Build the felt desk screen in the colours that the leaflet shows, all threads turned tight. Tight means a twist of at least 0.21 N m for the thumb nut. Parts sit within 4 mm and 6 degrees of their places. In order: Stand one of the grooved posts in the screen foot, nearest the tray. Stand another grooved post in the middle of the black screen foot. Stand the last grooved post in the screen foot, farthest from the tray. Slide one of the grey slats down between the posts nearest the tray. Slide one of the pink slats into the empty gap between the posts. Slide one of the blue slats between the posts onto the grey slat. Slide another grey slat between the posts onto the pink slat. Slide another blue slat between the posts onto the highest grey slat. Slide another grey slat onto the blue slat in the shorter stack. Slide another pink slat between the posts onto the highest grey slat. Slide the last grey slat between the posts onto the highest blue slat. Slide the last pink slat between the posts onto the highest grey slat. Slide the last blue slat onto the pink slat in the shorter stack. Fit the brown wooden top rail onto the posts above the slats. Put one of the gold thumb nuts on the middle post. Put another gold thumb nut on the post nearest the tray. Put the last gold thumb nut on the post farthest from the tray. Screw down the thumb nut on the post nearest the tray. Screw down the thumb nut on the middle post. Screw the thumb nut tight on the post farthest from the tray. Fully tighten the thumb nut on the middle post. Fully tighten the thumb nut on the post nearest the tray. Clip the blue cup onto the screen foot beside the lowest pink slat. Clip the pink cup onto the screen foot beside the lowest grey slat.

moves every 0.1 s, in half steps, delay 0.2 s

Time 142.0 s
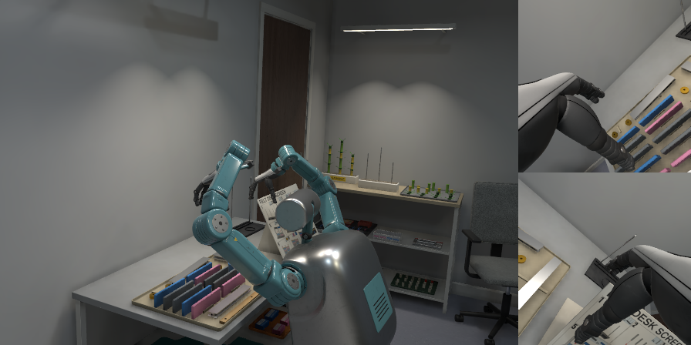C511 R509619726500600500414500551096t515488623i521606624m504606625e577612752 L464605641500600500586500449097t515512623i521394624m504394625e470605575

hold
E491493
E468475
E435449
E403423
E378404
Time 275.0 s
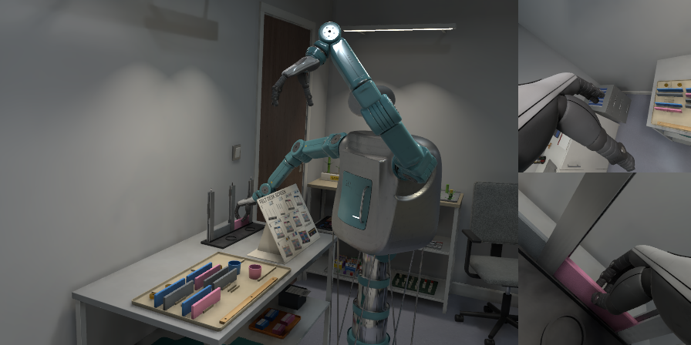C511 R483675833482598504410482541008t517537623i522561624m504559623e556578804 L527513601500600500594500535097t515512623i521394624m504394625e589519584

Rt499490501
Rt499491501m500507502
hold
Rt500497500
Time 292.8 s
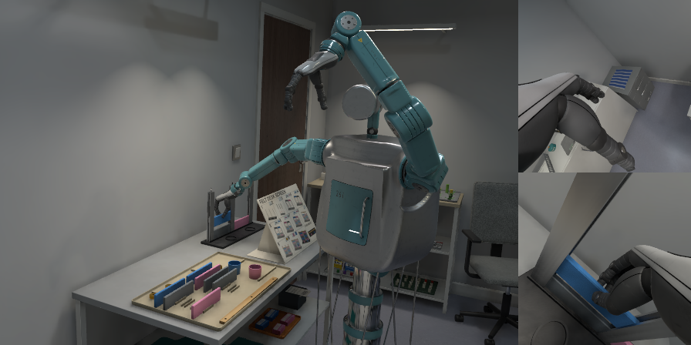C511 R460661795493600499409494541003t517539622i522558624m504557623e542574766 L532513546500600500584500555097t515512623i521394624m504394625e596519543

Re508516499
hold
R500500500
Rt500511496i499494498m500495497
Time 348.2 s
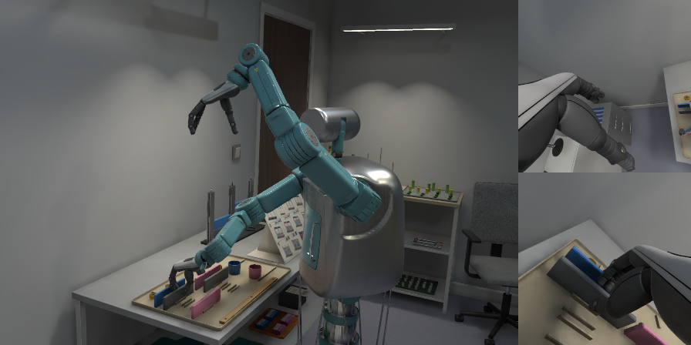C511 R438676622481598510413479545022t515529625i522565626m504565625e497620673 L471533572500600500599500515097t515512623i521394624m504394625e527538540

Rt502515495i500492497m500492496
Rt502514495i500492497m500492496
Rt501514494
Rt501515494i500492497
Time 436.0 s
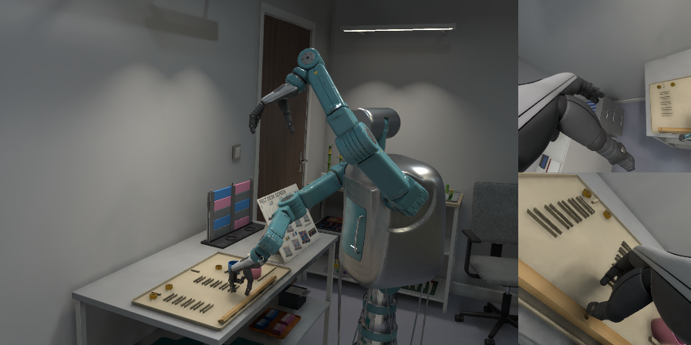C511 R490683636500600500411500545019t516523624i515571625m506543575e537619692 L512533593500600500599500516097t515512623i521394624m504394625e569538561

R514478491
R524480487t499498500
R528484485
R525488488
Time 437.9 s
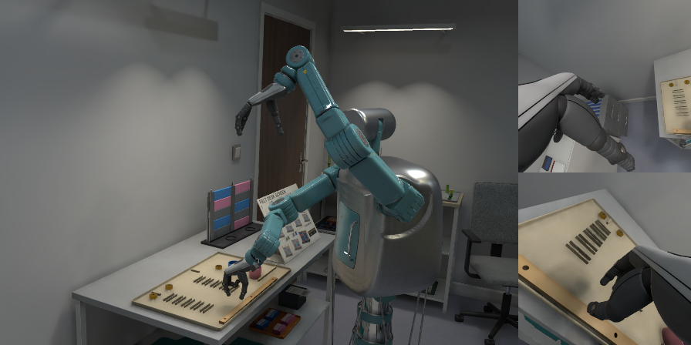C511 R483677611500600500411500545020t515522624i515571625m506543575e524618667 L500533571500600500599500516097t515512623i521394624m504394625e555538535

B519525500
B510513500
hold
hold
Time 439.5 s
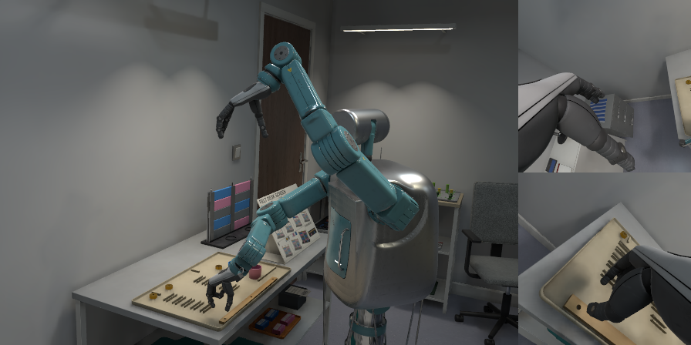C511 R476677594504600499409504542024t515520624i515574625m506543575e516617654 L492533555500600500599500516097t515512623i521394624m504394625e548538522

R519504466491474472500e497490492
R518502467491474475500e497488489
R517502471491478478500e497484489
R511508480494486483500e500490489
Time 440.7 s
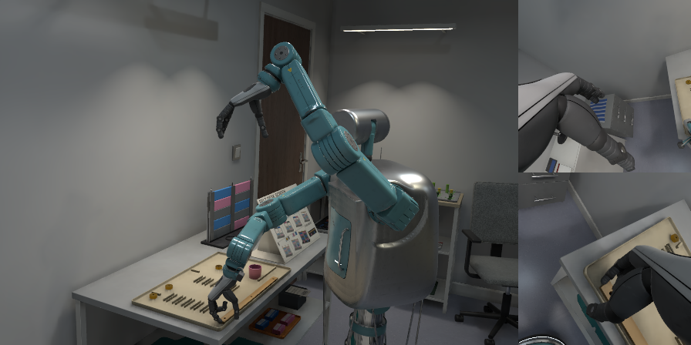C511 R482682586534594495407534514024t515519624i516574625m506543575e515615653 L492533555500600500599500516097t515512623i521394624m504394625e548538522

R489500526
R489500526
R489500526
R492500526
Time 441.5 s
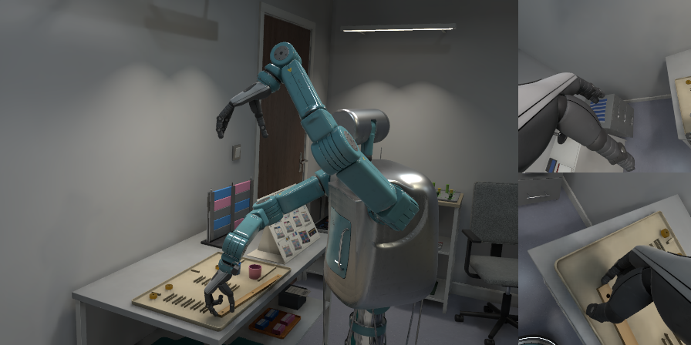C511 R478681596534594495407534514025t515519624i515575625m506543575e513615663 L492533555500600500599500516097t515512623i521394624m504394625e548538522

R503490497503512511500
R500492500506520517500e498494493
R500492503507528521500
R500492500507530524500
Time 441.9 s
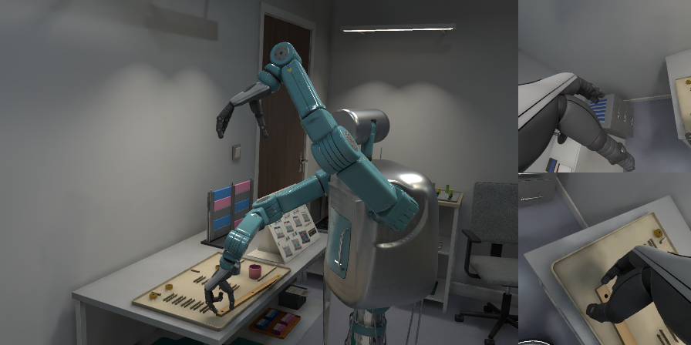C511 R478679596526596495406527523025t515519624i515575625m506543575e512614662 L492533555500600500599500516097t515512623i521394624m504394625e548538522

R503492500509530525500
R501492501509530522500
R500494500509526520500
R500496500507520515500
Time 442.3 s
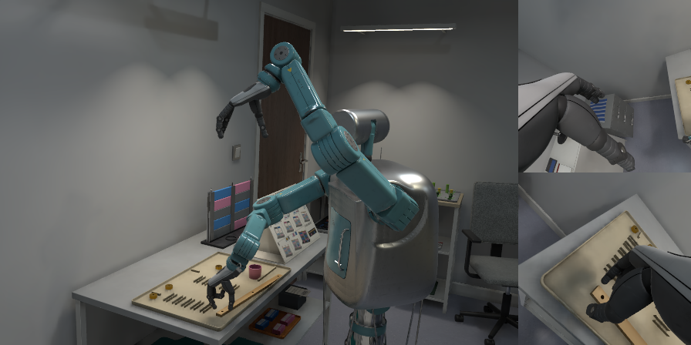C511 R477677596510599496410511542025t515519624i515575625m506543575e514615657 L492533555500600500599500516097t515512623i521394624m504394625e548538522

R501496499503512511500
hold
R500500500501502501500
hold
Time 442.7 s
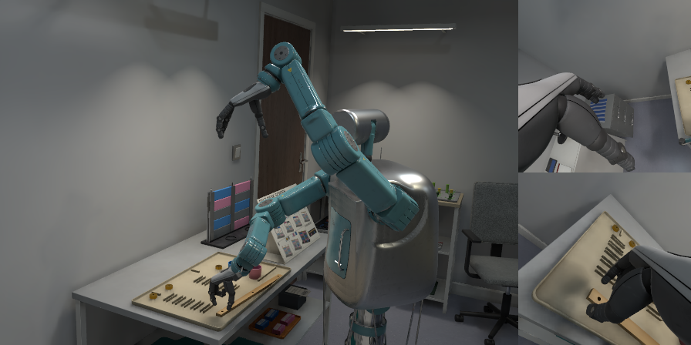C511 R477676596499600499416500554025t515519624i515575625m506543575e515615654 L492533555500600500599500516097t515512623i521394624m504394625e548538522

hold
B499499500
B495493500
B488483500
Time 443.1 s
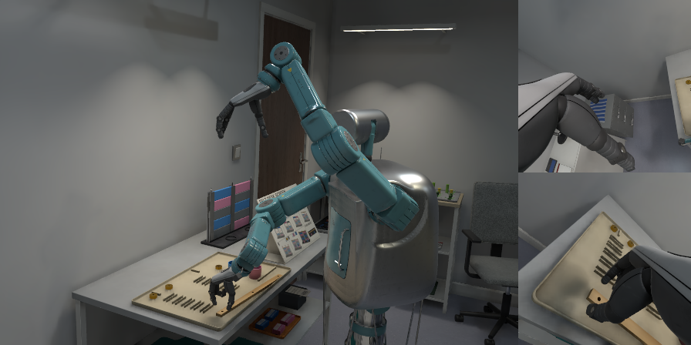C511 R477676596499600500416500554025t515519624i515575625m506543575e516615653 L492533555500600500599500516097t515512623i521394624m504394625e548538523

R501498504 B479472500
B472462500
B467456500
B466453501
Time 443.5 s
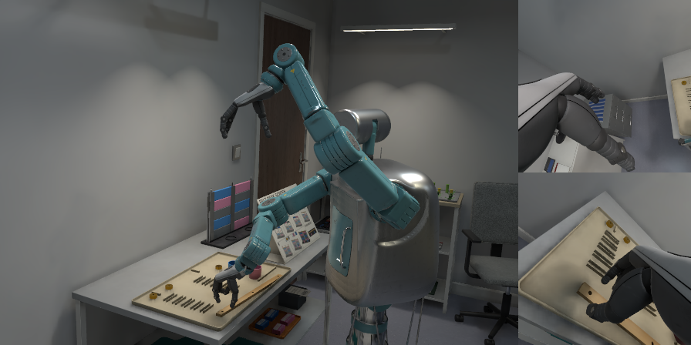C511 R483676609499600500416500554025t515519624i515575625m506543575e522615666 L498533567500600500599500516097t515512623i521394624m504394625e555538535

B467455501
B470459500
B476467500
B484478500
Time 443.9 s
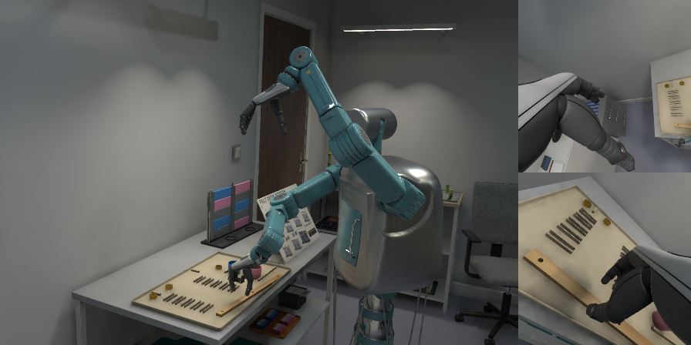C511 R494676629499600500416500554025t515519624i515575625m506543575e533615688 L508533587500600500599500516097t515512623i521394624m504394625e566538557

B492490500
hold
hold
hold
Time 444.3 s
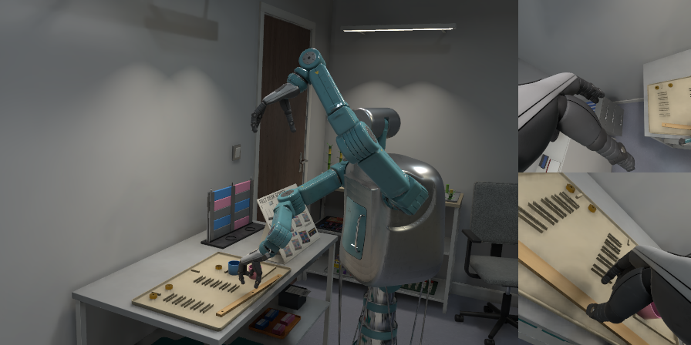C511 R498676638499600499416500554025t515519624i515575625m506543575e537615695 L513533597500600500599500516097t515512623i521394624m504394625e570538564

hold
hold
hold
R501506499t500501500i500499500
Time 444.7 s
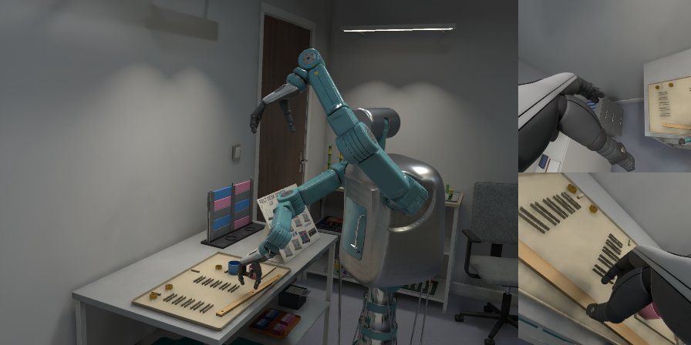C511 R498676637499600500416500554025t515519624i515575625m506543575e537615694 L513533596500600500599500516097t515512623i521394624m504394625e569538563

R504512499t500505500i500495500
R506516500
R506518500501502499500i500495500
R504520499t501507499i501493499m500500499
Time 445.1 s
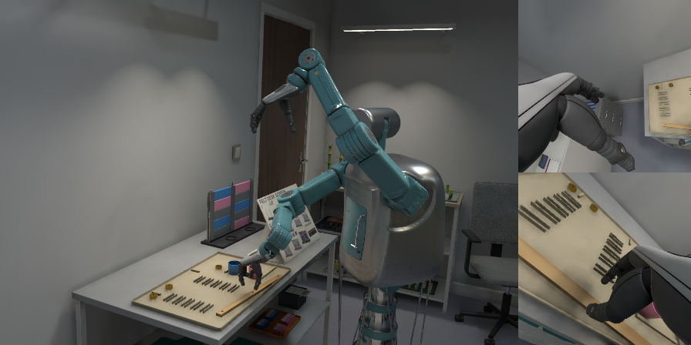C511 R499678637499600500416500554020t515523624i515572625m506543575e537616694 L513533596500600500599500516097t515512623i521394624m504394625e570538564

R503522497t500501500i500498500
R501522499t500506499i501493499
R500520500t500498500i500501500
R499512501m500500501
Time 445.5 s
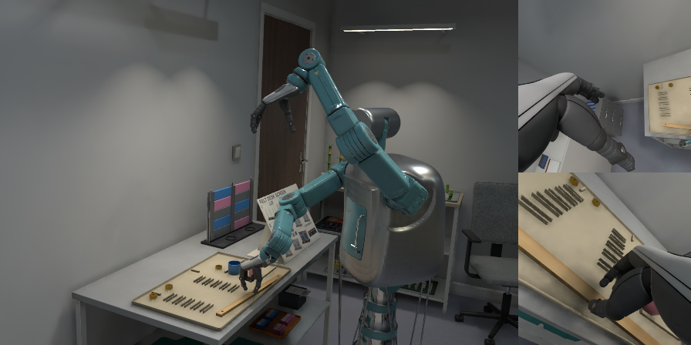C511 R499682637500600500416500555014t515526624i515568625m506543574e539618692 L513533596500600500599500516097t515512623i521394624m504394625e570538564

R500504500t500497501
hold
hold
hold
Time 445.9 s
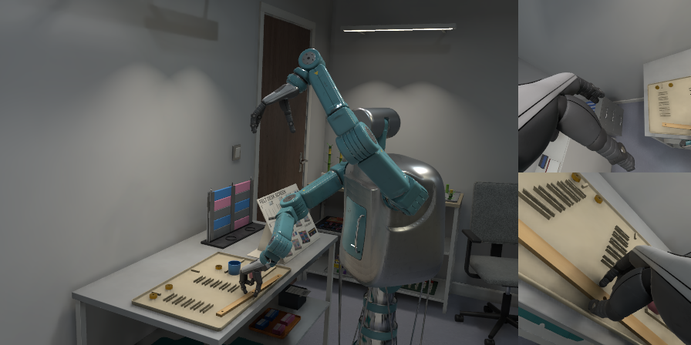C511 R499684637500600500416500555016t515525625i516568625m506543575e540619692 L513533596500600500599500516097t515512623i521394624m504394625e570538564

hold
R499500499
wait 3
Rt500507500i500497501
hold
Ri500496500
Rt500501500i500493500
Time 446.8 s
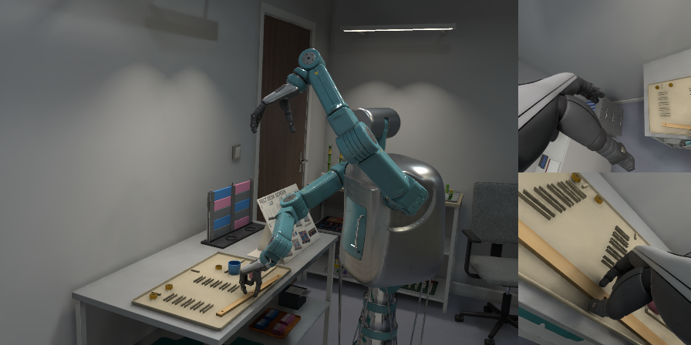C511 R499684637500600500416500555010t515530625i516567626m506543575e540619692 L513533596500600500599500516097t515512623i521394624m504394625e570538564

Rt501507498i501491498m500500499
Rt501514495i502485495m500500497
Rt502521493i503482493
Rm500500497
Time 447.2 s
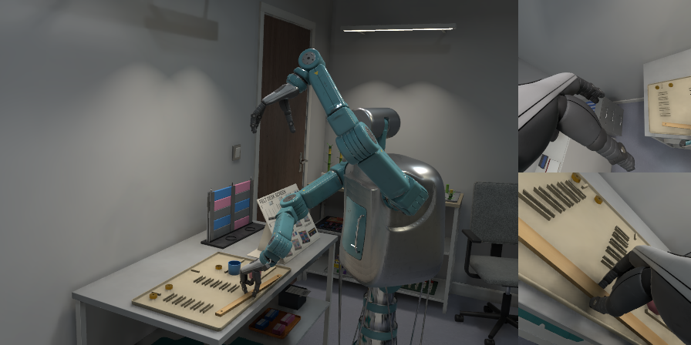C511 R499684637500600500416500555007t515531624i516563625m506544573e540619692 L513533596500600500599500516097t515512623i521394624m504394625e570538564

Rt502520493i503482493m500500497
Rm500500497
Rm500500497
hold
Rm500500497
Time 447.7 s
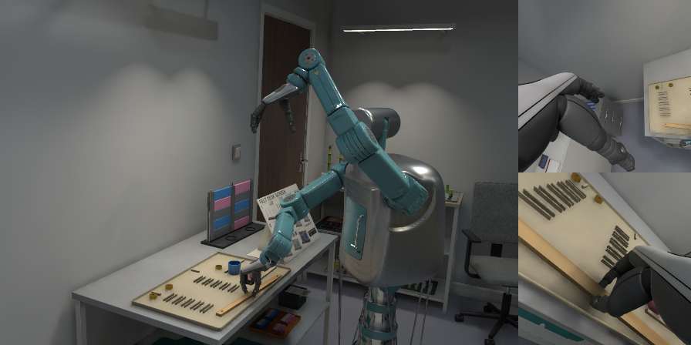C511 R499684637500600500416500555006t516532624i516563625m507544569e540619692 L513533596500600500599500516097t515512623i521394624m504394625e570538564

R500496500
R500490500
R500482500i502481494m500500497
R500480500
R500478500
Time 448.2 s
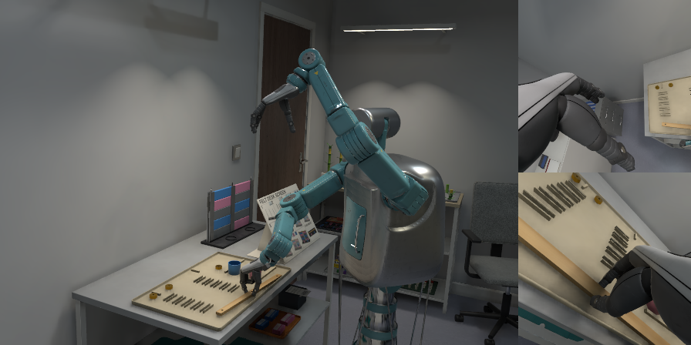C511 R499682637500600500416500555006t516532624i516563625m507544566e539618692 L513533596500600500599500516097t515512623i521394624m504394625e570538564

R500478500m500501498
R500482500
hold
hold
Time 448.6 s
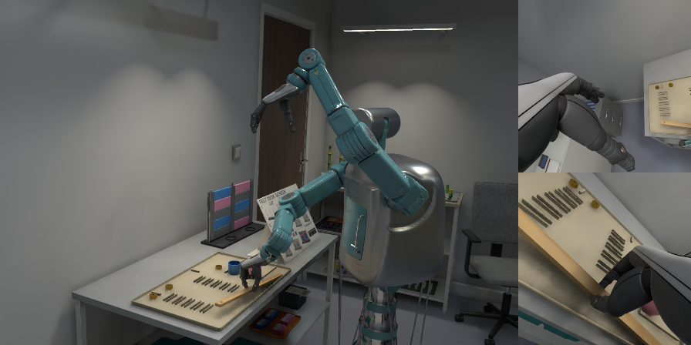C511 R499678637500600500416500555006t515533624i515564626m507545563e538617693 L513533596500600500599500516097t515512623i521394624m504394625e570538564

hold
R500484500
R497466503
R490446516e478472523
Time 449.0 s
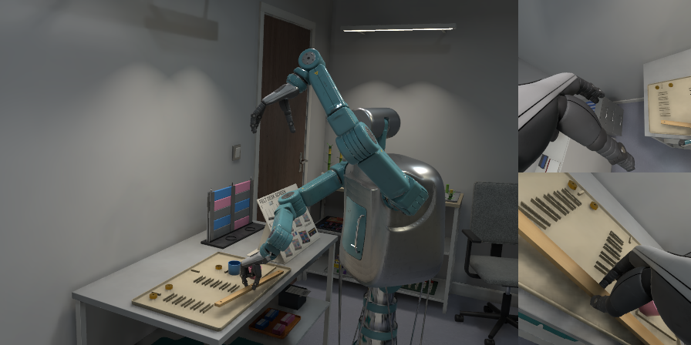C511 R499677637500600500416500555006t515533624i515564626m507545562e537616693 L513533596500600500599500516097t515512623i521394624m504394625e570538564

R479434533e471464539
R464434557
R454444576
R449452587
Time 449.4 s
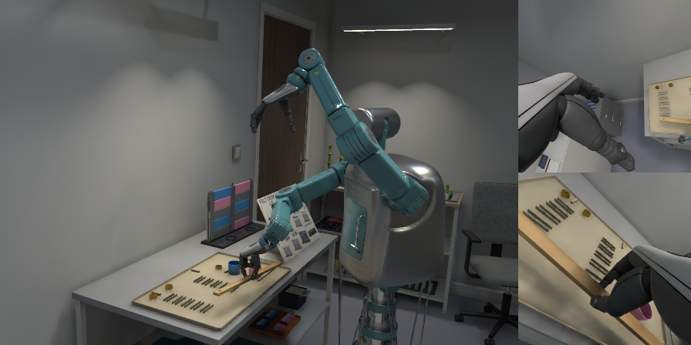C511 R496666642500600500416500554006t515533624i515564626m507545562e532610701 L513533596500600500599500516097t515512623i521394624m504394625e570538564

R445456588501498499500
R445456588e486466578
R448456588e491464575
R452456590t501518494i504480493e498468574
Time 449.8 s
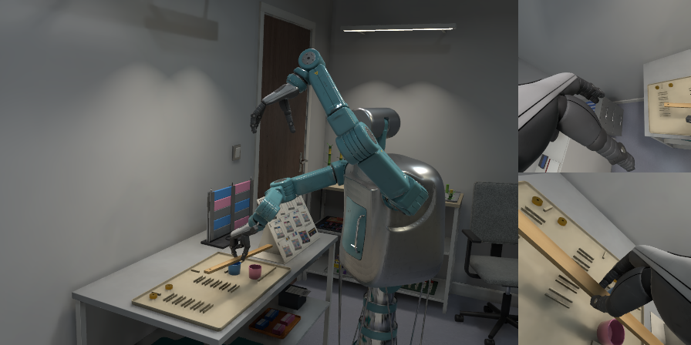C511 R485656660500600500416500554006t515533624i515564626m507545562e528604718 L513533596500600500599500516097t515512623i521394624m504394625e570538564

R455454593e502470572
R459454594e505472572
R463452595e510472571
R469452595503498500500e515470570
